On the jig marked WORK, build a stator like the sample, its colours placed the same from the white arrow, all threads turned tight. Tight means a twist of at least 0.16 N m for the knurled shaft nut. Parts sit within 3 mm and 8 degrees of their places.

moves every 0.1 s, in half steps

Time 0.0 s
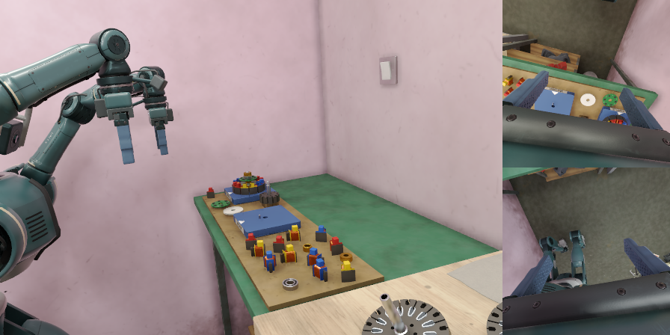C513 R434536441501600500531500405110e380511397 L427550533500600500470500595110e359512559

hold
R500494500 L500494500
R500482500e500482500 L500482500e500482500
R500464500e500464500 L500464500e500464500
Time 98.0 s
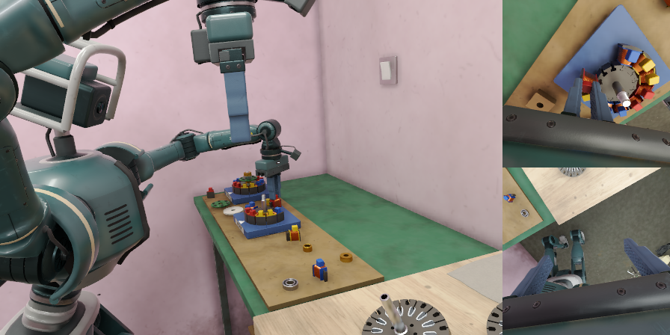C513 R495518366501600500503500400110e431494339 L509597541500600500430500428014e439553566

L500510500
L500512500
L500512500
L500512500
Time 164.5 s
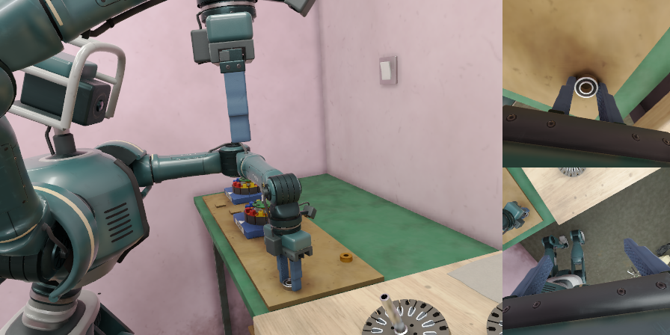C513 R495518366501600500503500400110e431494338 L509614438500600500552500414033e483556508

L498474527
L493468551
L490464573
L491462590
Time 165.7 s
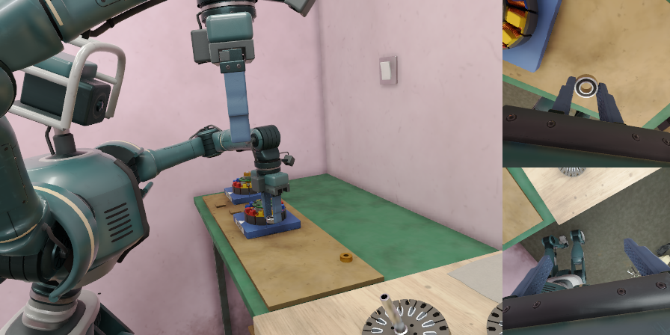C513 R495518366501600500503500400110e431494338 L504594490500600499552499414033e461548551

L488474605e436488553
L488474605
L487478603
L489480602
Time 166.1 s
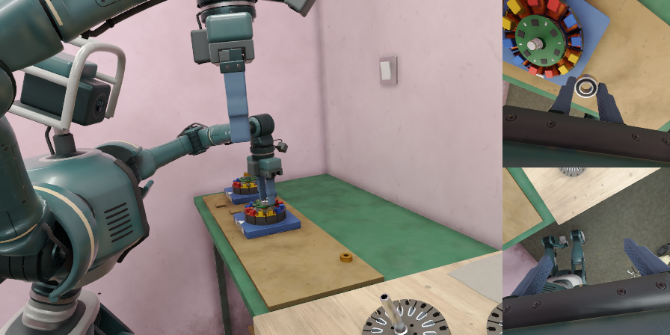C513 R495518366501600500503500400110e431494338 L502589509500600500552499414033e447547561

L490484597
L491490582
L494498560
L496508535
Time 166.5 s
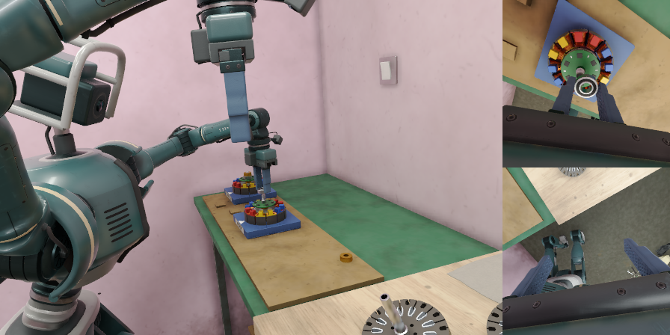C513 R495518366501600500503500400110e431494338 L500586529500600500552500414033e437549567

L499510517
hold
L500502500
hold
hold
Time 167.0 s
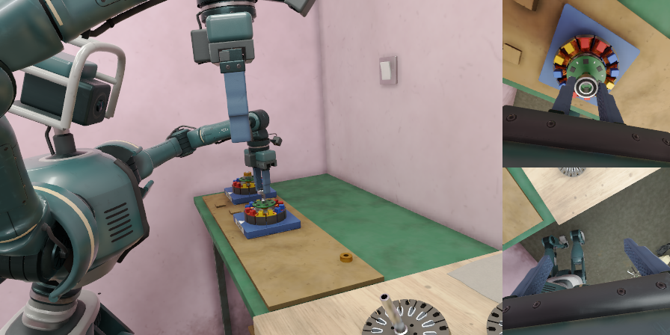C513 R495518366501600500503500400110e431494338 L500588531500600500552500414033e436549567

L500502500
L500504500502500499500
L500506500
L502508499
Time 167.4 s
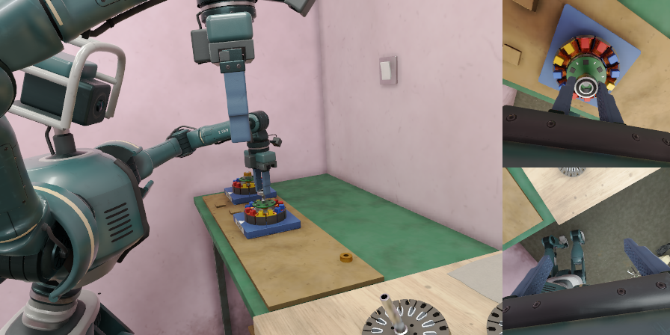C513 R495518366501600500503500400110e431494338 L500589531500600501552501414033e436550567

L502510499
L500510500
L500510500
L500510500
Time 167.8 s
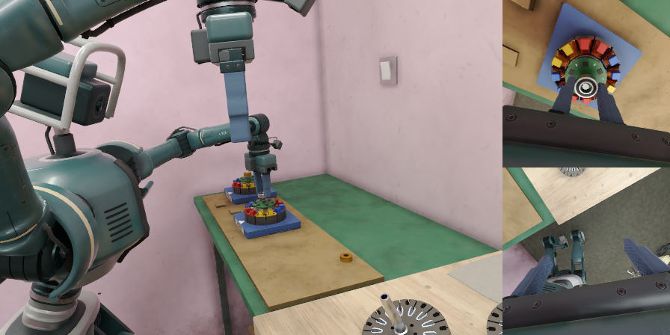C513 R495518366501600500503500400110e431494338 L500591531501600501552500414033e436550567

L500512500
L500510500
L500510500
L500510500
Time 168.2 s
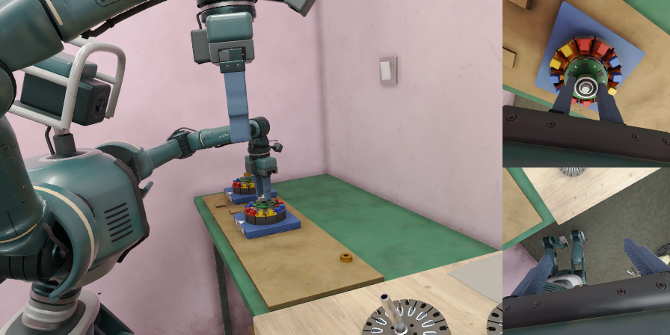C513 R495518366501600500503500400110e431494338 L500593531500600501552500414033e435551567

L500510500
L500510500
L500510500
L500510500
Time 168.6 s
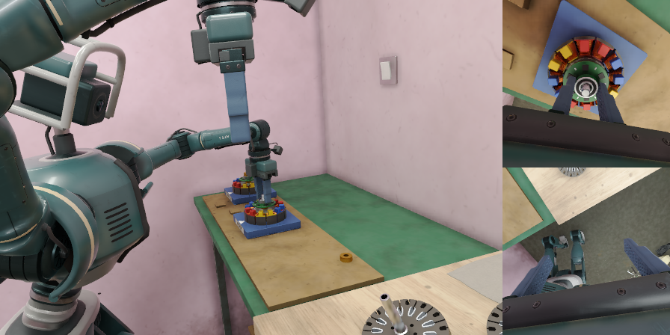C513 R495518366501600500503500400110e431494338 L500595531501600501552500414033e435551568

L500508500
hold
hold
L500504500500500500511
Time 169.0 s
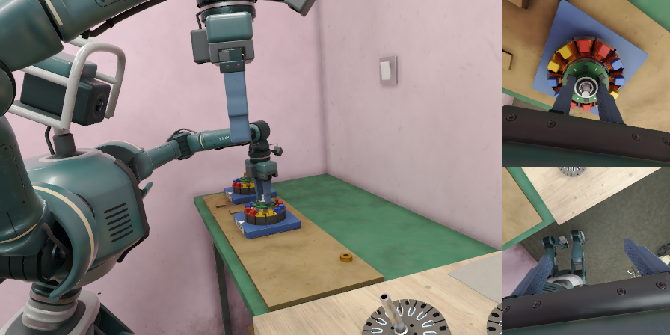C513 R495518366501600500503500400110e431494338 L500596531501600501552500414035e435552568

hold
hold
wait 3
L499494498
L499480498
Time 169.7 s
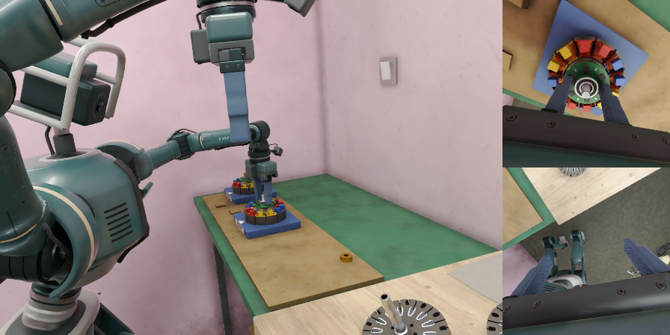C513 R495518366501600500503500400110e431494338 L500596531501600501552500414044e435552568

L503462493
L511444487500498500500
L527448463500496500500
L546474433500492500500e567476464
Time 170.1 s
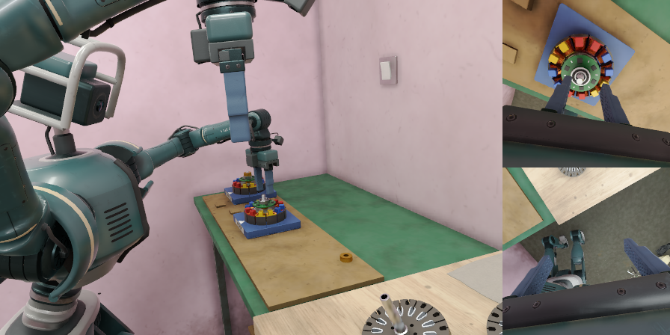C513 R495518366501600500503500400110e431494338 L502586527501600501553500415044e440549565

L560500413500490500500
L564514408500490500500
L564522408498492501500
L564526408500490500500
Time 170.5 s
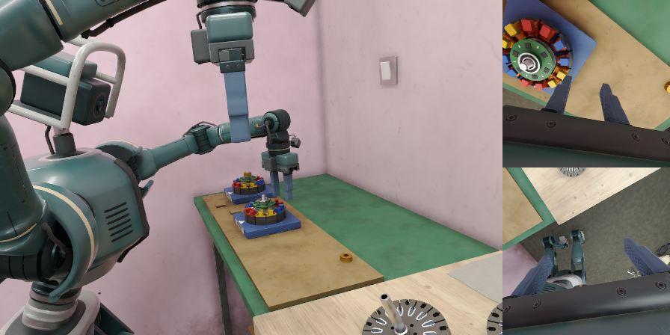C513 R495518366501600500503500400110e431494338 L513587511500600501558500418044e457547554

L562528409500490500500
L560530410499490498500
L561532412499492498500
L561534412499492498500
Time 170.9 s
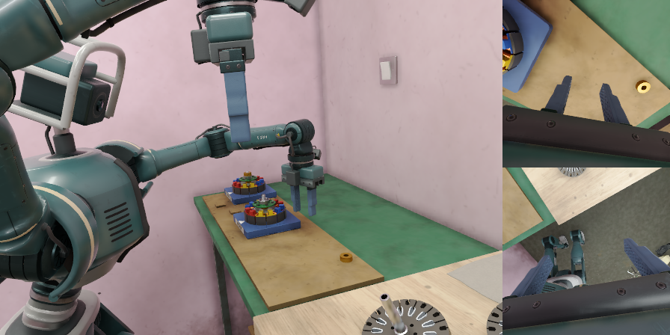C513 R495518366501600500503500400110e431494338 L528594490500600500564500423044e471548538

L560538410500490500500
L560540413501490497500
L557540419501492497500
L551538430499492498500
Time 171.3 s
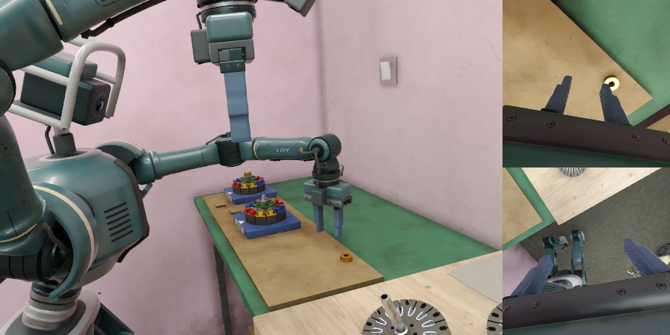C513 R495518366501600500503500400110e431494338 L540602471500600500569500428044e481551517

L538534447500494500500
L527530463499496498500
L515520479
L508510493
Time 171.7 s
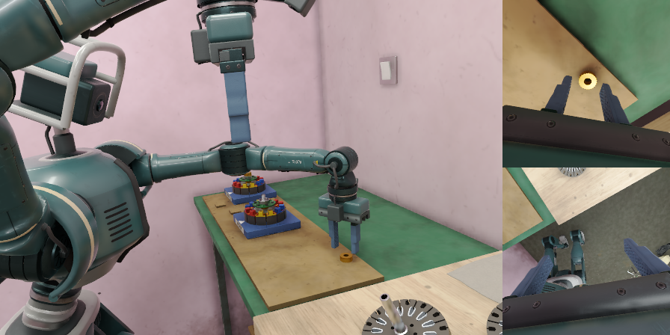C513 R495518366501600500503500400110e431494338 L546609462500600500571500430044e483554504

hold
hold
hold
L498512501500498500500
L500522500
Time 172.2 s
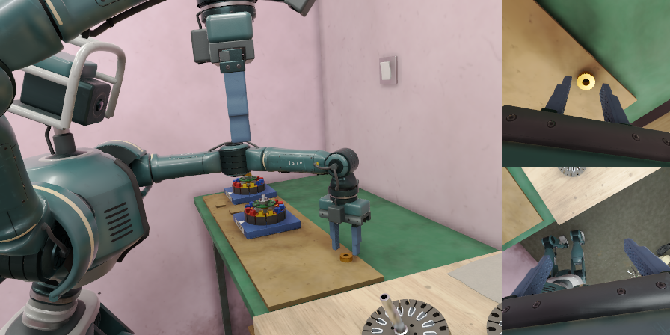C513 R495518366501600500503500400110e431494338 L546610462500600500572500430044e483555504

L500526500
L500518500
L500512500
L500504500
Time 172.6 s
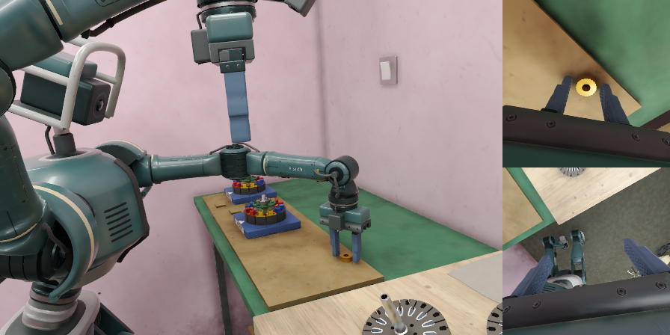C513 R495518366501600500503500400110e431494338 L546614462500600500572500431044e483557504

hold
hold
L500500500500500500460
L500500500500500500460
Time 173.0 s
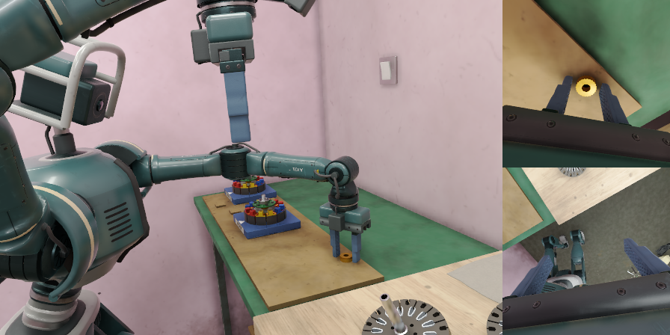C513 R495518366501600500503500400110e431494338 L546614462500600500572500431038e483557504

L500500500500500500462
hold
hold
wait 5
L498494501
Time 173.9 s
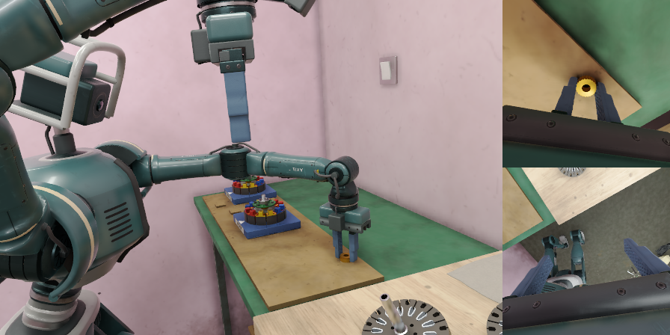C513 R495518366501600500503500400110e431494338 L546614462500600500572500431028e483557504

L498484504501496502500
L493470511500488500500
L483460526500478500500
L472456543500472500500
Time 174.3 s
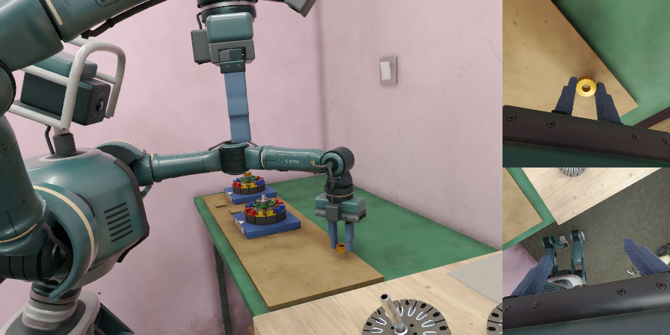C513 R495518366501600500503500400110e431494338 L543607466500600500579500439028e483554508

L463456555500466500500
L456460563500464500500
L453462566501462502500
L454466567499462503500e467478573
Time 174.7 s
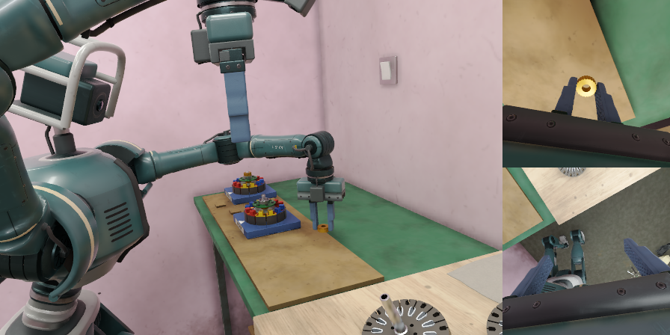C513 R495518366501600500503500400110e431494338 L534599479500600500592500462028e478550525

L454468567499462503500
L453472570500462500500
L452472568500462500500
L452472571500462500500
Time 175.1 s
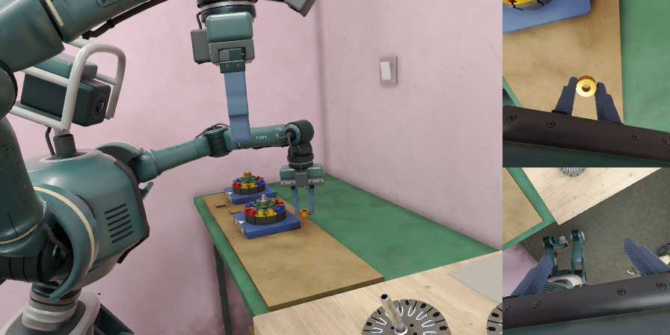C513 R495518366501600500503500400110e431494339 L525593494501600500599499489028e469547541

L453474570501462502500
L452478571501462502500
L451480569501462502500
L452480571500462500500
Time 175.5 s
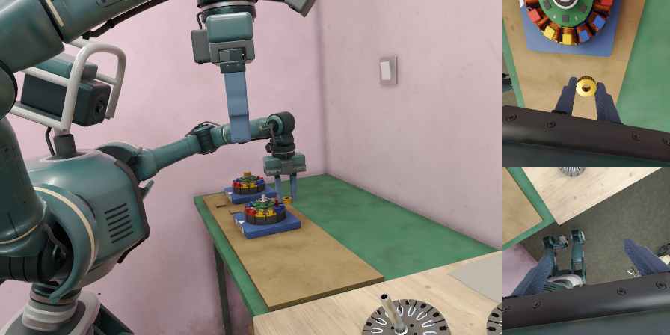C513 R495518366501600500503500400110e431494339 L515588509500600501599500517028e458546553

L452480571500464500500
L452484571498464501500
L452488571499462503500
L456494566501466502500
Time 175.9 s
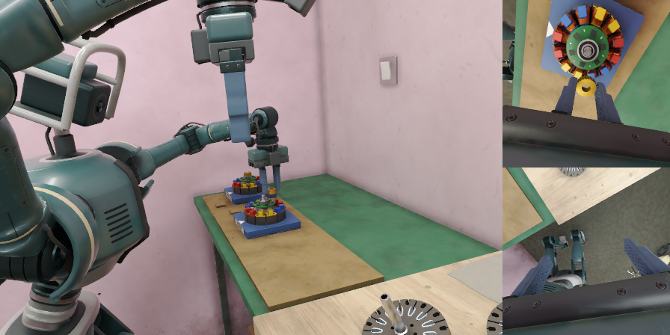C513 R495518366501600500503500400110e431494339 L505585524500600500590500543028e445547562

L461500556500472500500
L473508540500478500500
L485514521501486502500
L493514509501494502500
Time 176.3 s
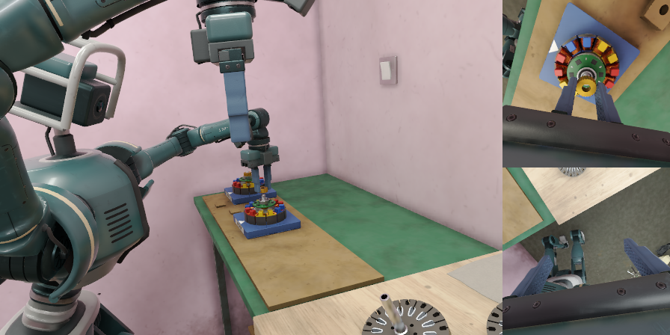C513 R495518366501600500503500400110e431494339 L500587531500600500584500554028e436549567

hold
L500502500
hold
hold
L500502500
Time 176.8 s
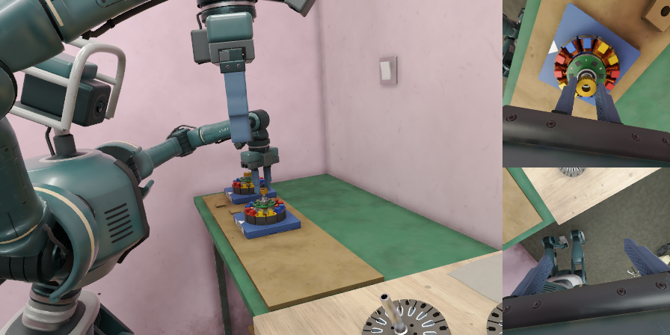C513 R495518366501600500503500400110e431494339 L500588531500600500584500555028e436549567

L500504500502498499500
L502506499
L502504499
L500504500
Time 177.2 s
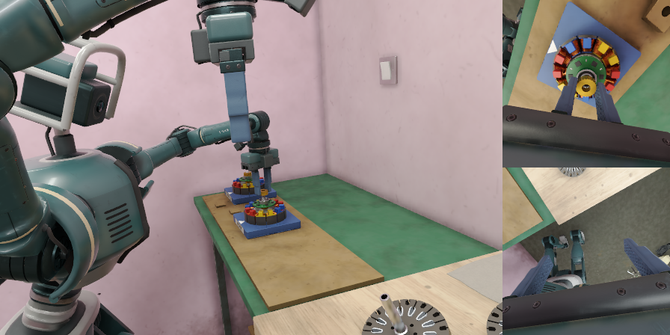C513 R495518366501600500503500400110e431494339 L500589531500600501583499555028e436549567

L500506500
L500508500
L500508500
L500508500
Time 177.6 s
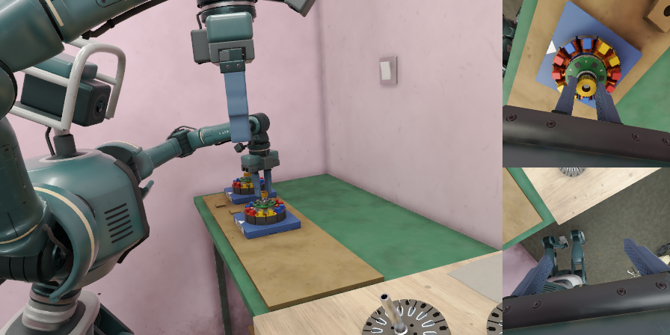C513 R495518366501600500503500400110e431494339 L500590531500600501583499555028e436550567

L500508500
L500506500
hold
L500502500
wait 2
L500504500500544500500e500496500
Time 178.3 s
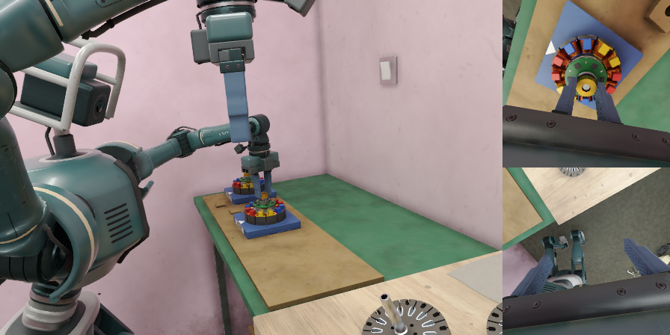C513 R495518366501600500503500400110e431494339 L500591531500600501583499555028e436550567

L500504500500588500500
L500504500498610501500
L500504500498610501500
L500504500498610501500
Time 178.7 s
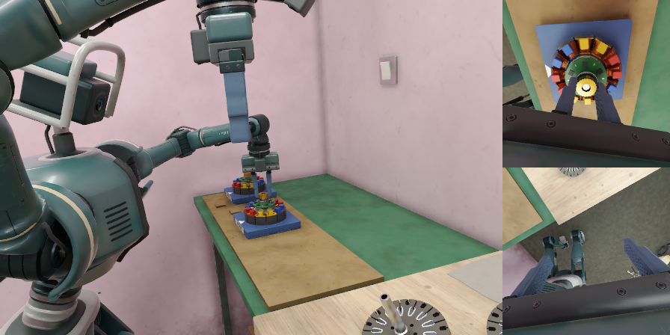C513 R495518366501600500503500400110e431493338 L500591531500600501600500499028e435550567

L500504500500610500500
L500504500500610500500e502498499
L500504500500612500500
L502504499500612500500
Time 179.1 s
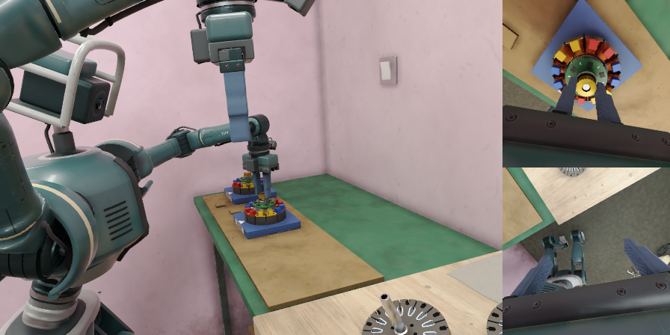C513 R495518366501600500503500400110e431493338 L500591531501600500562500422028e435550567

L502504499501612502500
L502504499500610500500
L502504499500610500500e497496499
L502504499500610500500
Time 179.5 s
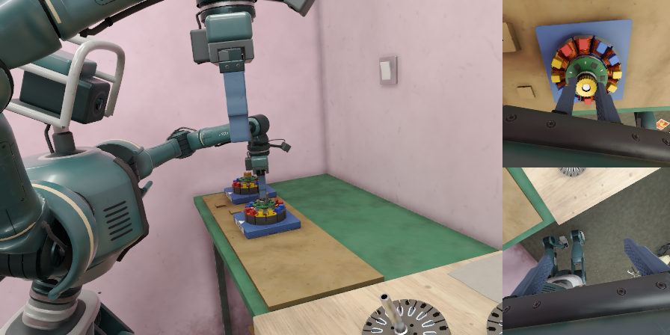C513 R495518366501600500503500400110e431494338 L500591531500600500488500401028e435550567

L502504499500612500500
L502504499500612500500
L502504499500610500500
L502504499500610500500
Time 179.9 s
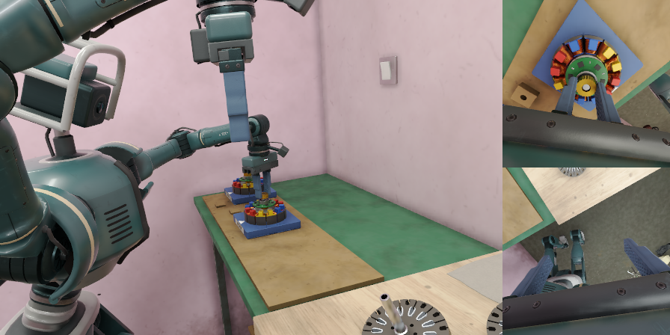C513 R495518366501600500503500400110e432494339 L500591531500600500427500431028e436551567

L502504499500612500500
L502504499500612500500e500496500
L502504499500610500500
L502504499500612500500
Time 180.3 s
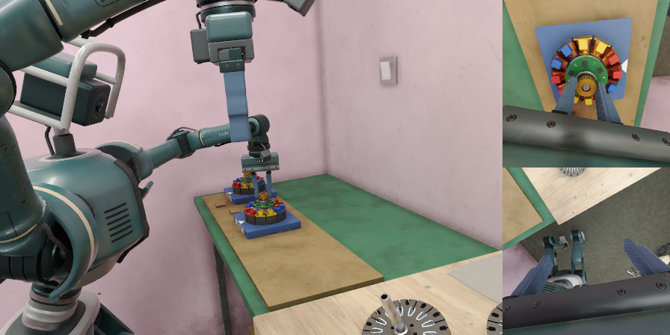C513 R495518366501600500503500400110e431494338 L500591531500600500401500514028e435550567

L502504499500610500500
L501504497500610500500
L500504500500612500500
L500504500500612500500
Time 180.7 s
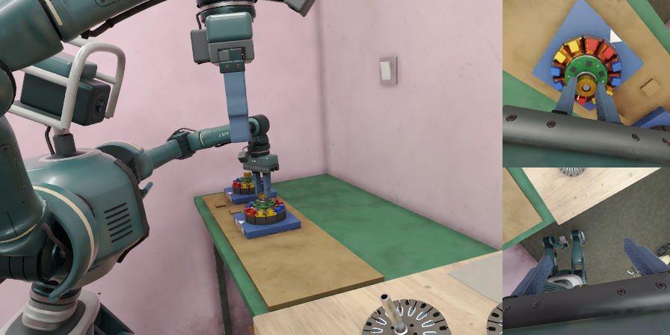C513 R495518366501600500503500400110e431494338 L500592531500600500440500580028e436551567

L500504500500612500500e502498499
L500504500501612502500
L500504500500602500500
L500504500500566500500
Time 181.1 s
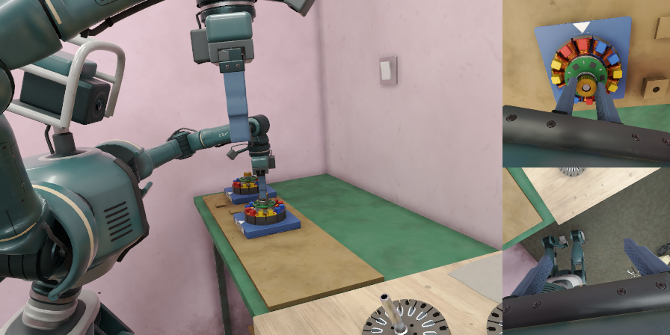C513 R495518366501600500503500400110e431493338 L500592531500600500513500599028e436551567

hold
hold
hold
L500500500
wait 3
L500500500500500500512
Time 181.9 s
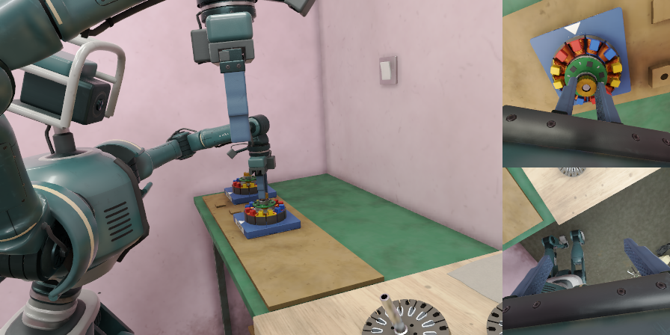C513 R495518366501600500503500400110e431493338 L500592531500600500525500597028e436552567

hold
hold
hold
L500500500500484500500
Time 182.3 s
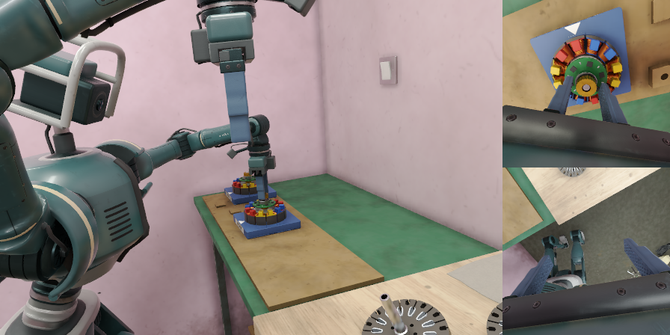C513 R495518366501600500503500400110e431493338 L500592531500600500525500597040e436552567

L500502500500444500500
L500504500501408502500
L500502500500390500500
L500498500500388500500
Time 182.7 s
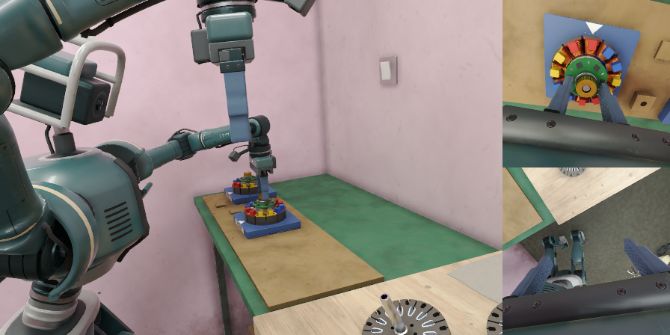C513 R495518366501600500503500400110e431493338 L500592531500600500469500595040e436552567

L500498500500390500500
L500498500500390500500e502496499
L500500500500388500500
L500500500500388500500
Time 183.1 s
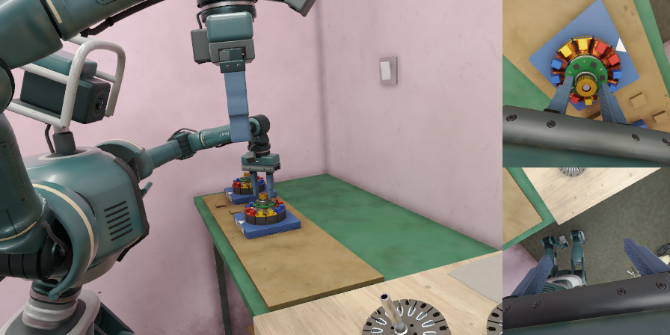C513 R495518366501600500503500400110e431493338 L500592531500600500415500553040e436552567

L500500500500388500500
L500500500500390500500e497492499
L500500500500390500500
L501498502502388499500
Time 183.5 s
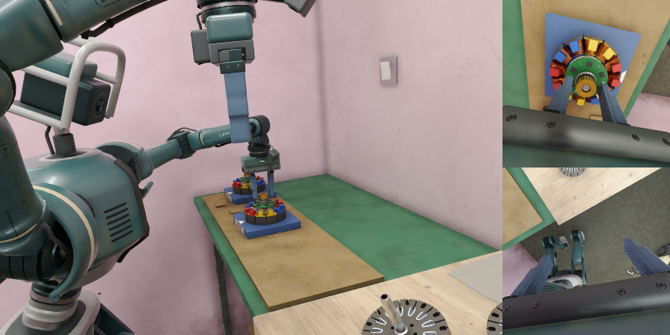C513 R495518366501600500503500400110e431494338 L500592531500600500406500466040e436551567

L500500500502388499500
L500500500500390500500
L500500500500390500500
L500500500500388500500
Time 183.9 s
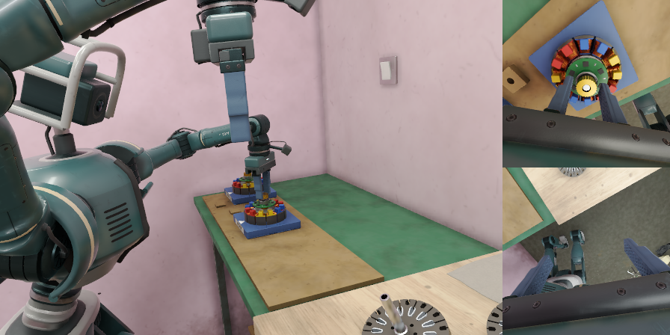C513 R495518366501600500503500400110e431494338 L500592531500600500458500409040e436551567

L500500500500388500500
L500500500500388500500e500496500
L500500500502388499500
L500500500502390499500
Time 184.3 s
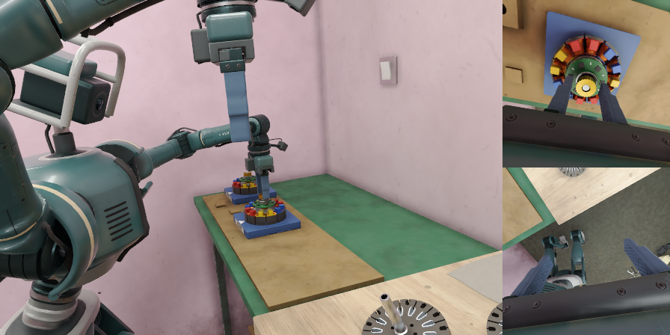C513 R495518366501600500503500400110e431493338 L500591531500600500537500407040e436551567

L500502500500390500500
L500500500500388500500
L500500500500388500500e500496500
L500500500500390500500
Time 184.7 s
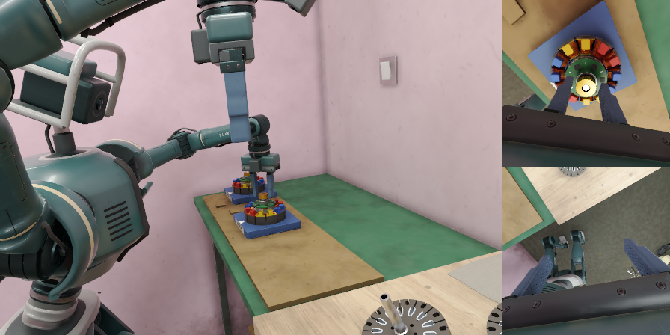C513 R495518366501600500503500400110e431493338 L500592531500600501592500462040e436551567

L500500500500388500500
L500500500500388500500
L500500500500390500500e497492499
L500500500500406500500
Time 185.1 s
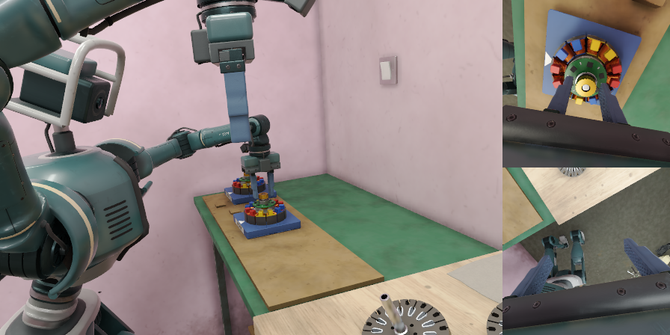C513 R495518366501600500503500400110e431493338 L500592531500600500592500540040e436550567

L500498500500446500500
L500498500500482500500
hold
hold
L500500500500502500460
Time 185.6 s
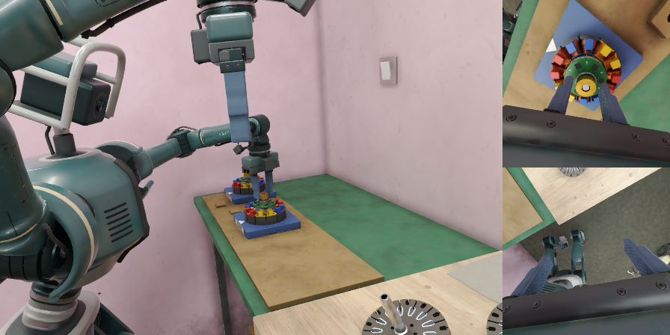C513 R495518366501600500503500400110e431494338 L500592531500600501580500561040e436550567

hold
L500500500500500500500
hold
hold
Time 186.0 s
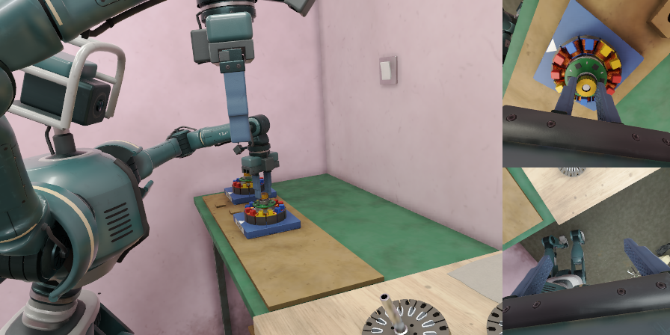C513 R495518366501600500503500400110e431494338 L500591531500600500580500560029e436550567

hold
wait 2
L500500500500516500500
L500502500500558500500
L500502500500594500500
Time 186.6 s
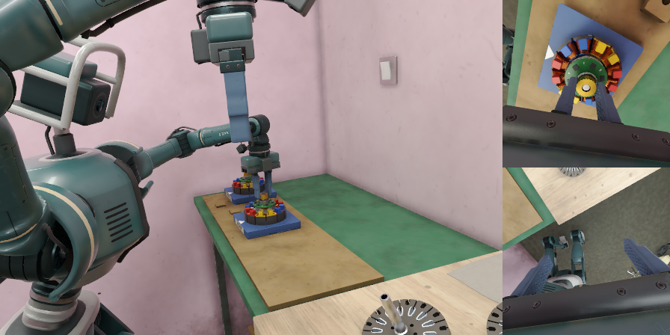C513 R495518366501600500503500400110e431494338 L500592531500600501593500537029e436550567

L500502500500608500500
L500502500500612500500
L500502500500612500500
L500502500500610500500
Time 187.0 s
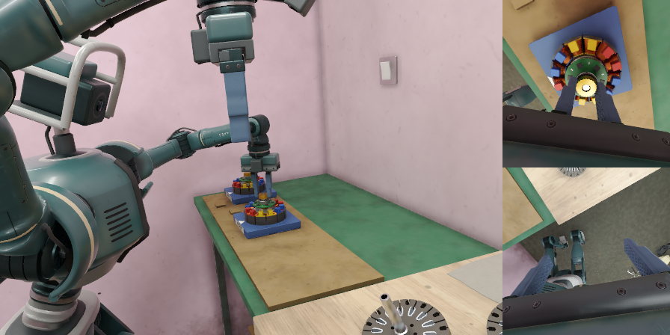C513 R495518366501600500503500400110e431494338 L500592531500600501591500460029e436551567

L500502500500612500500e502498499
L500502500500612500500
L500502500498612501500
L500502500500600500500
